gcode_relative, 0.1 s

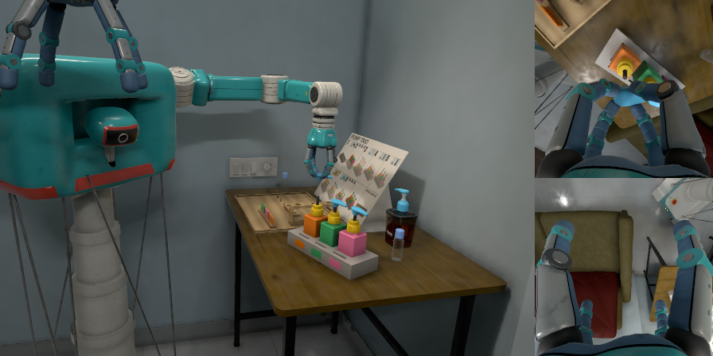R 513 -319 1215, 0 0 -100, 0 100 0, 126, tips 0 -73 123, 72 0 123, 0 72 123, -72 0 123. L 478 384 972, -1 0 -100, 51 86 -1, 21, tips 0 18 123, 15 0 122, 0 -16 123, -20 0 123. Base. Camera 895 -562 1222, -51 82 -26, 84 53 3

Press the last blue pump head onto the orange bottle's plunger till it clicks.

T2 G91 G1 X0.5 Y-1.2 Z-4.7 A-0.1 B-0.2 C0.6 S6.5
